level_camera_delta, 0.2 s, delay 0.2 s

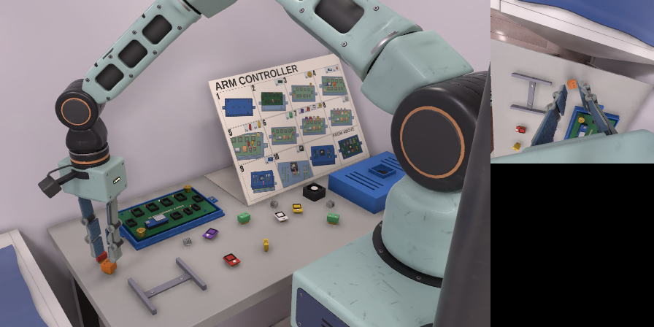R -265 539 733, -1 100 1, -92 -1 39, 28. Base. Camera 598, -1 45 89, 100 1 0

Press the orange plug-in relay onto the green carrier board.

R500521500500501500500 B500500500
